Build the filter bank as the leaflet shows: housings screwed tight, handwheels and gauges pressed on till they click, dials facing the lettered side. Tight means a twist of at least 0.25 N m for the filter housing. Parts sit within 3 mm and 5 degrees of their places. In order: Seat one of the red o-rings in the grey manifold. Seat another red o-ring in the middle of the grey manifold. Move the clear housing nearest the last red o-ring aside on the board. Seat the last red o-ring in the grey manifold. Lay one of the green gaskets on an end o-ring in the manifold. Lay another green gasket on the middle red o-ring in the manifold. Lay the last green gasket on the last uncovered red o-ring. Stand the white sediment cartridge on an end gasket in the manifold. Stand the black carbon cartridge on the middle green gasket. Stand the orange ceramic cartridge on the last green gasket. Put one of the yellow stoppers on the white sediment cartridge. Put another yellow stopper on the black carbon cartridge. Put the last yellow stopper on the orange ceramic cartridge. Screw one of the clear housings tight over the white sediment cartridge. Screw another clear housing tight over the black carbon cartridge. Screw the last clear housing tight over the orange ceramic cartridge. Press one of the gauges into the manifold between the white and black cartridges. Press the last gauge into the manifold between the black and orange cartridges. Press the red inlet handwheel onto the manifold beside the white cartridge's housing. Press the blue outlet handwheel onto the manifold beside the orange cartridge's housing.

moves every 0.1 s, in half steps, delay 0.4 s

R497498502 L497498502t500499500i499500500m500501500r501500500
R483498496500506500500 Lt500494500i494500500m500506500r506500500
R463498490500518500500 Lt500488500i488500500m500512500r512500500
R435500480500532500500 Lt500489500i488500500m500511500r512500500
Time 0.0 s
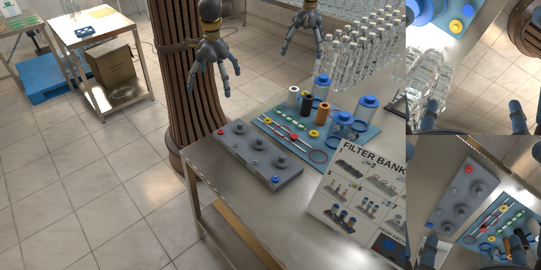C543 R506651491500600500590500543195t500390679i609500679m500609679r391500679e504591595 L615659564500600500410500457196t500610679i610500679m500390679r390500679e610596669

R412500470500546500500e500488460 Lt500492500i489500500m500511500r511500500
R396500464499554498500e501482450 Lt500495500i489500500m500511500r511500500
R391498463499556498500e496482441 Lt500495500i489500500m500511500r511500500
R387498463500558500500e490484435 Lt500494500i489500500m500511500r511500500
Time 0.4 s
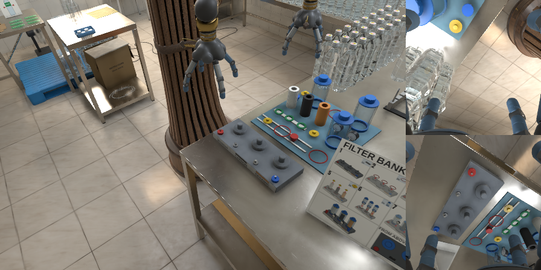C543 R501651489500600500594500534195t500390679i609500679m500609679r391500679e504591594 L615659565500600500410500457181t500600679i600500679m500400679r400500679e610596669

R387498463501560502500e488482432 Lt500493500i489500500m500511500r511500500
R387498463499560503500e483480428 Lt500492500i489500500m500511500r511500500
R387498463498558501500e477478427 Lt500491500i489500500m500511500r512500500
R387498463498558501500e472478423 Lt500491500i488500500m500512500r512500500
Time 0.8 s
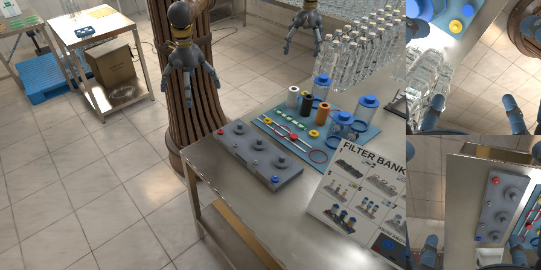C543 R479651481501600500600499493195t500390679i609500679m500609679r391500679e503588584 L615659564500600500410500457160t500592679i587500679m500413679r413500679e610596669

R387500463498558501500e467478422 Lt500491500i488500500m500512500r512500500
R387500463498558501500e461476420 Lt500491500i488500500m500512500r512500500
R387498463498558501500e453474419 Lt500491500i488500500m500512500r512500500
R391498463498556501500e449474423 Lt500490500i489500500m500511500r511500500
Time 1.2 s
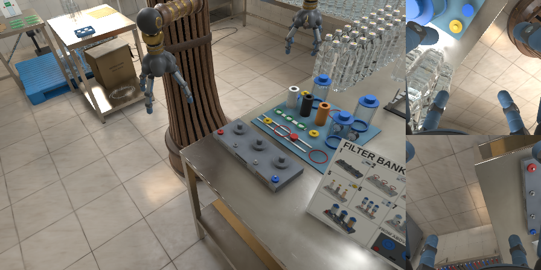C543 R454651472501600500586500449195t500390679i609500679m500609679r391500679e500584568 L615659564500600500410500457136t500582679i574500679m500426679r427500679e610596669

R398498466498554501500e445474428 Lt500488500i495500500m500505500r505500500
R414498472498544501500e452478443 Lt500488500i496500500m500505500r504500500
R439498482498530501500e464486459 Li499500500m500501500r501500500
R466498491498518501500 Lt500493498i486500497m500514497r513500497
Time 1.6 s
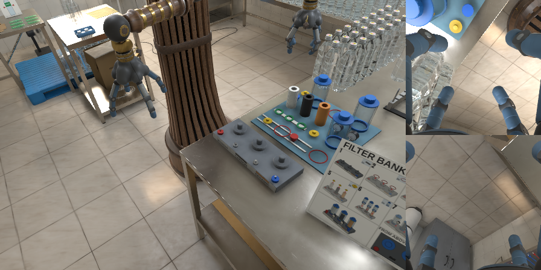C543 R430651463501600500555500416195t500390679i609500679m500609679r391500679e491578550 L615659564500600500410500457110t500570679i559500679m500441679r441500679e610596669

R487498499 Lt500497500i499500500m500501500r501500500
Lt500494499i493500499m500507499r506500499
Lt500498501i505500501m500495501r495500501
hold
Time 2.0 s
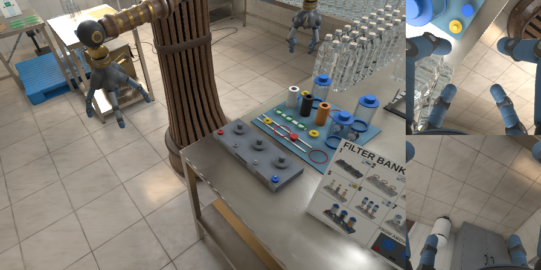C543 R414651457501600500528500404195t500390679i609500679m500609679r391500679e481573537 L615659564500600500410500457092t500557679i554500679m500446679r446500679e610596669

hold
hold
R494500502 L494496502
Li501500500m500499500
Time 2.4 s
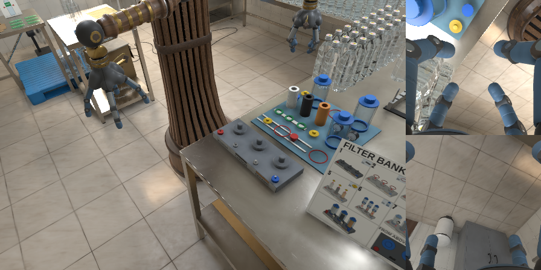C543 R413651457500600500526500404195t500390679i609500679m500609679r391500679e480573536 L615659565500600500410500457083t500552679i550500678m500450678r450500678e610596669

hold
R498498504
hold
B501499500
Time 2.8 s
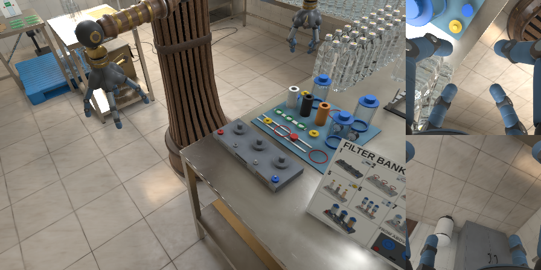C543 R413651457500600500526500404195t500390679i609500679m500609679r391500679e480573537 L615658564500600500410500457086t500553679i552500679m500448679r447500679e610596669

B504495500
B511488500
B518479500
B525471500
B531464500
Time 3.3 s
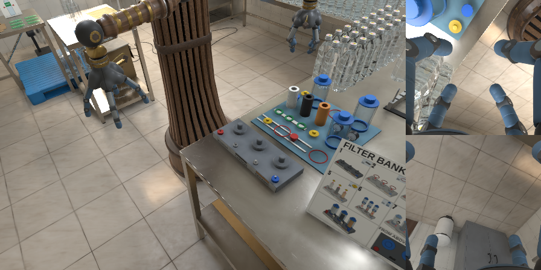C543 R413651457500600500527500404195t500390679i609500679m500609679r391500679e480573536 L615658564500600500410500457087t500553679i553500679m500447679r447500679e610596669

B536459499
B539455499
B540453500
B541452500
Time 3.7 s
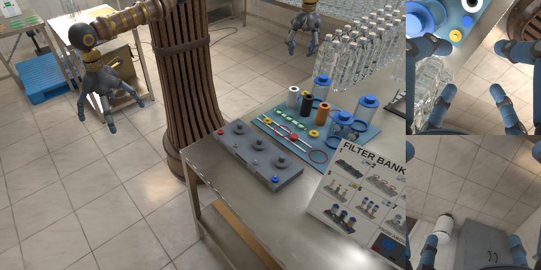C543 R409650448500600499527499404195t500390679i609500679m500609679r391500679e475573526 L611658555499600500410499457087t500553679i553500679m500447679r447500679e605596658

B541453500
B539455500
B536459499
B532463499
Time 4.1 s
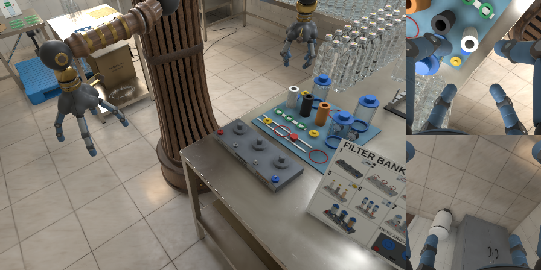C543 R397651423500600500526500404195t500390679i609500679m500609679r391500679e465573503 L599659530500600500410500457087t500553679i553500679m500447679r447500679e595596635

B526469500
B520477500
B513485500
B506493500
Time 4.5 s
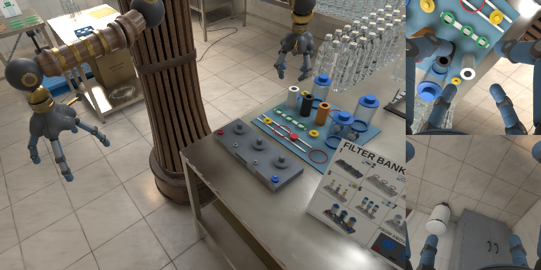C543 R386651399500600500526500404195t500390679i609500679m500609679r391500679e454573479 L589659506500600500410500457087t500553679i553500679m500447679r447500679e584596611

hold
hold
hold
hold
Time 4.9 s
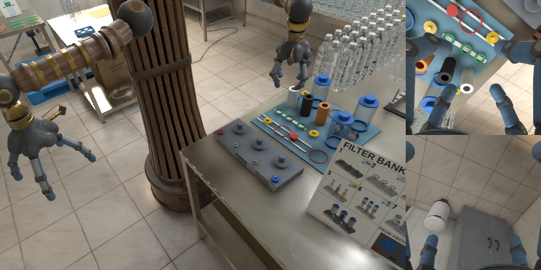C543 R380651386501600500526500403195t500390679i609500679m500609679r391500679e449573466 L582658492500600501409500457087t500553679i553500679m500447679r447500679e578596598

hold
hold
hold
hold
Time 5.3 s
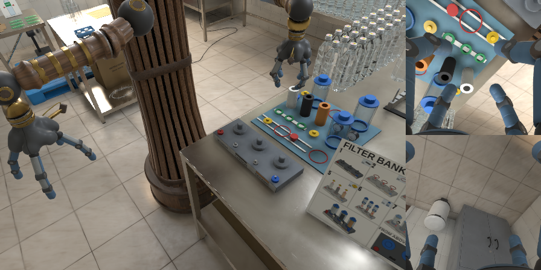C543 R381650387500600499526499404195t500390679i609500679m500609679r391500679e448573465 L583658494500600500410500457087t500553679i553500679m500447679r447500679e578596597

hold
hold
hold
R497504499
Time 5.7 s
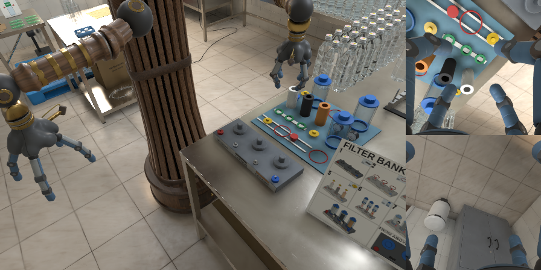C543 R380651386500600500526500404195t500390679i609500679m500609679r391500679e448573465 L583659492500600500409500458087t500553679i553500679m500447679r447500679e578596597

R497508499e496506498 Le504504491
R497510502e498510497
R497510502e498512497 L497496502e506508491
R498512501e498514497 Le508508490
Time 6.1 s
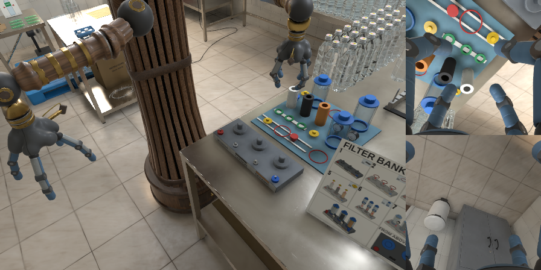C543 R381651386500600500526500404195t500390679i609500679m500609679r391500679e448573465 L583658493500600500410500457087t500553679i553500679m500447679r447500679e578596597

R499516503e498516497 Le508512490
R498520504e498520497 Le507514489
R497522502e496522498 Le507514489
R497524502e496524498 Le509516487
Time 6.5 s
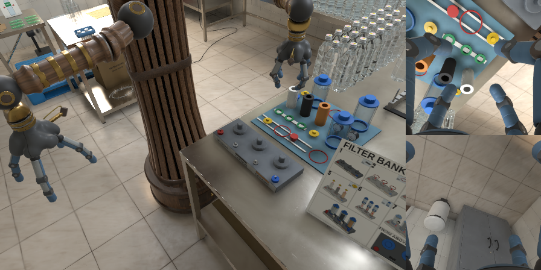C543 R380653386500600500526500404195t500390679i609500679m500609679r391500679e448575465 L583658493500600500410500457087t500553679i553500679m500447679r447500679e579598597

R498526501e498526497 Le511518488
R498528501e498530497 Le511520488
R498530501e498532497 Le510522486
R497532502e498534497 L498496501e512522485
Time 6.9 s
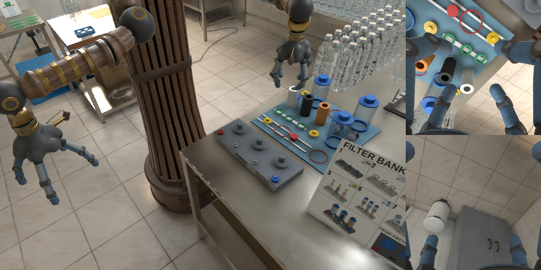C543 R381657386500600500526500404195t500390679i609500679m500609679r391500679e448580465 L583658493500600500409500457087t500553679i553500679m500447679r447500679e580601597

R497536502e498536497 Le512524485
R498538501e498538497 Le512524485
R498538501e498538497 Le514526484
R497538502e498540497 Le514526484
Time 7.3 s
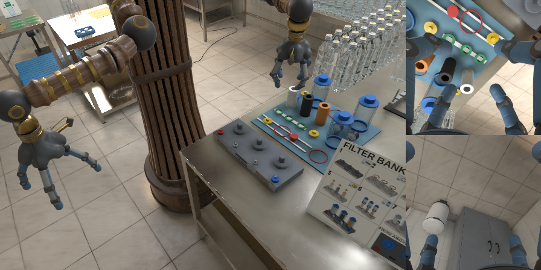C543 R381664386500600500526500404195t500390679i609500679m500609679r391500679e448586465 L583658493500600500410500457087t500553679i553500679m500447679r447500679e582606596

R498540504e497542499 Le514526484
R498542501e497542499 Le514524484
R498544501e496540498 Le514524484
R497544502e496540498 Le513524483
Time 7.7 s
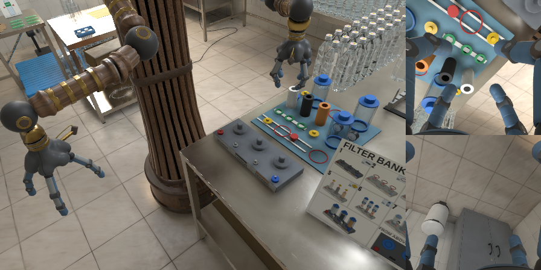C543 R381673386500600500526500404195t500390679i609500679m500609679r391500679e448595465 L583658493500600500410500457087t500553679i553500679m500447679r447500679e584612595

R497544502e496542498 Le513524483
R498546501e496544498 Le513524483
R498544501e497542499 Le514524481
R498540501e499540498 Le515520483
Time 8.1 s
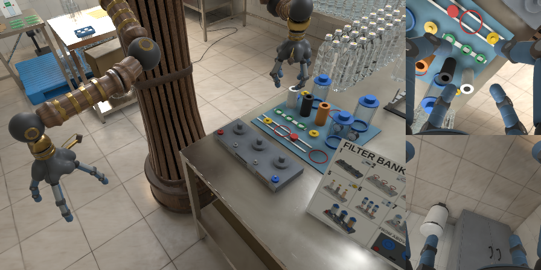C543 R381682386500600500526500404195t500390679i609500679m500609679r391500679e448604465 L583658493500600500410500457087t500553679i553500679m500447679r447500679e587618593

R497540502e499540498 Le521512484
R497540502e496540498 Le525506487
R498538501e496540498 Le526504488
R498536501e499538498 Le526502488
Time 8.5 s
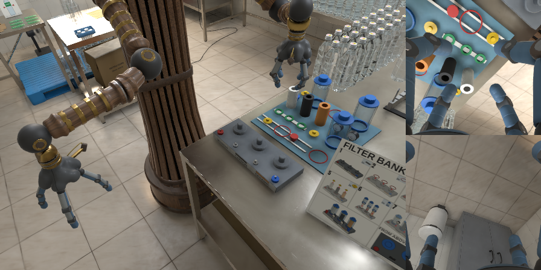C543 R381692386500600500526500404195t500390679i609500679m500609679r391500679e448614465 L583658493500600500410500457087t500553679i553500679m500447679r447500679e590624591

R499540503e499540498 Le526502488
R498542501e497542499 Le523502488
R497540502e496540498 Le521504489
R497538502e498538497 Le520504487
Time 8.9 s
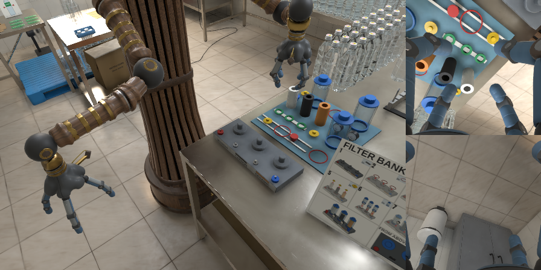C543 R380701386500600500526500404195t500390679i609500679m500609679r391500679e448623465 L583658493500600500409500457087t500553679i553500679m500447679r447500679e594626589

R498538501e498540497 Le519504488
R498536501e498540497 Le519504488
R498536501e498538497 L498500501e518504487
R498534501e500538496 Le516506488
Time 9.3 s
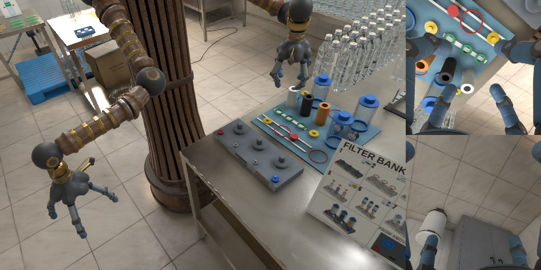C543 R380710386500600500526500404195t500390679i609500679m500609679r391500679e448632465 L583658493500600500409500457087t500553679i553500679m500447679r447500679e600627588

R497532502e500536496 Le514506489
R497528502e499532498 Le511504488
R498526501e497526499 Le508502490
R498524501e496524498 Le508502490
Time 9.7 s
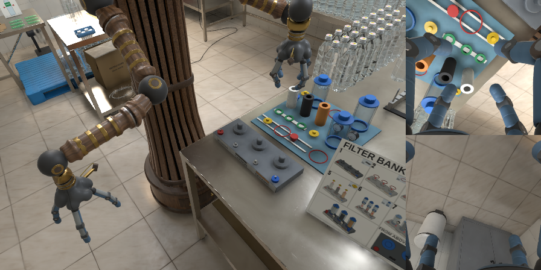C543 R381719386500600500526500404195t500390679i609500679m500609679r391500679e448641465 L583658493500600500409500457087t500553679i553500679m500447679r447500679e604628587

R497524502e496522498 Le506502491
R497520502e498520497 Le506502491
R498518501e499518498
R498514501e497516499
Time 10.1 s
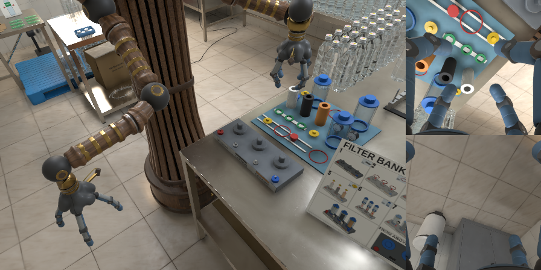C543 R381725386500600500526500404195t500390679i609500679m500609679r391500679e448648465 L583658493500600500410500457087t500553679i553500679m500447679r447500679e606629586

R498510501e497510499
R498510501e496508498 L497500502
hold
R497504502
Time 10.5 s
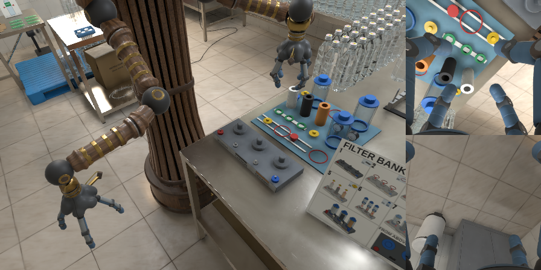C543 R380730386500600500526500404195t500390679i609500679m500609679r391500679e448652465 L583658493500600500410500457087t500553679i553500679m500447679r447500679e608630585

hold
hold
hold
L497520499500506500500e506484506
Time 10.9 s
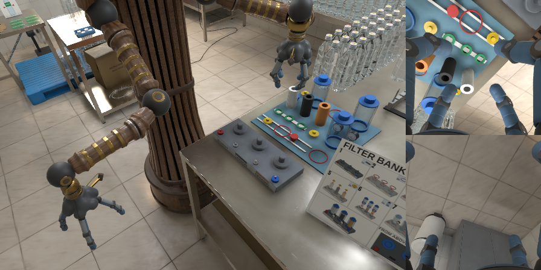C543 R381732386500600500526500404195t500390679i609500679m500609679r391500679e448654465 L583658493500600500410500457087t500553679i553500679m500447679r447500679e608631585

L496544498500514500500e512472519
R498498501 L497570495500524500500e514462522
L497592492500530500500e513460520
L497608492497534499500e502492511
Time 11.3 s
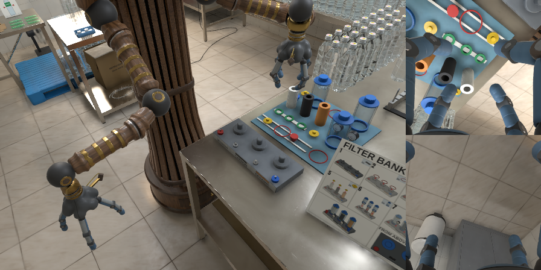C543 R380732386500600500526500404195t500390679i609500679m500609679r391500679e448654465 L583658493500600500410500457087t500553679i553500679m500447679r447500679e608631585

L497614492497536499500e492532505
L496618490498538501500e486550500
L496616490498538501500e485548495
L497610492497536499500e485542495
